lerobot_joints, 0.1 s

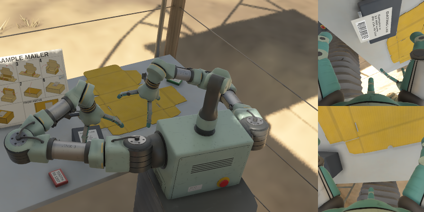R joints 81 14 -74 99 -144 116 -14, 502 29 119, 16 16 -97, -52 -83 -22, 142, tips 0 -109 127, 95 55 129, -94 55 130. L joints 77 72 -62 136 -114 101 47, 367 261 160, 17 -30 -94, 96 27 9, 142, tips 0 95 138, 83 -48 138, -84 -48 137. Torso joints 307. Base. Camera -840 597 1291, 71 -34 -62, -35 -93 12
{"right_j1.pos": 80.7, "right_j2.pos": 13.7, "right_j3.pos": -73.6, "right_j4.pos": 99.3, "right_j5.pos": -144.1, "right_j6.pos": 116.2, "right_j7.pos": -14.5, "right_grip.pos": 100, "right_thumb_x.pos": 0.0, "right_thumb_y.pos": -108.7, "right_thumb_z.pos": 127.4, "right_index_x.pos": 94.6, "right_index_y.pos": 54.8, "right_index_z.pos": 129.2, "right_middle_x.pos": -93.7, "right_middle_y.pos": 54.6, "right_middle_z.pos": 129.8, "left_j1.pos": 76.8, "left_j2.pos": 72.4, "left_j3.pos": -61.9, "left_j4.pos": 135.9, "left_j5.pos": -114.1, "left_j6.pos": 100.7, "left_j7.pos": 46.9, "left_grip.pos": 100, "left_thumb_x.pos": 0.0, "left_thumb_y.pos": 95.5, "left_thumb_z.pos": 138.3, "left_index_x.pos": 82.6, "left_index_y.pos": -47.6, "left_index_z.pos": 138.4, "left_middle_x.pos": -83.8, "left_middle_y.pos": -48.4, "left_middle_z.pos": 137.3, "t1.pos": 307.4, "forward.pos": 0.0, "left.pos": 0.0, "turn_left.pos": 0.0}

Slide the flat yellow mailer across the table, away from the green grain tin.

{"right_j1.pos": 79.9, "right_j2.pos": 11.9, "right_j3.pos": -75.1, "right_j4.pos": 87.4, "right_j5.pos": -146.7, "right_j6.pos": 108.4, "right_j7.pos": -7.9, "right_grip.pos": 100, "right_thumb_x.pos": 0.0, "right_thumb_y.pos": -108.5, "right_thumb_z.pos": 127.5, "right_index_x.pos": 95.5, "right_index_y.pos": 55.5, "right_index_z.pos": 128.2, "right_middle_x.pos": -95.2, "right_middle_y.pos": 55.5, "right_middle_z.pos": 128.2, "left_j1.pos": 77.6, "left_j2.pos": 72.6, "left_j3.pos": -61.5, "left_j4.pos": 135.6, "left_j5.pos": -113.4, "left_j6.pos": 101.5, "left_j7.pos": 46.2, "left_grip.pos": 100, "left_thumb_x.pos": 0.0, "left_thumb_y.pos": 90.5, "left_thumb_z.pos": 140.3, "left_index_x.pos": 72.6, "left_index_y.pos": -42.6, "left_index_z.pos": 143.4, "left_middle_x.pos": -73.8, "left_middle_y.pos": -42.4, "left_middle_z.pos": 143.3, "t1.pos": 307.5, "forward.pos": 0.0, "left.pos": 0.0, "turn_left.pos": 0.0}
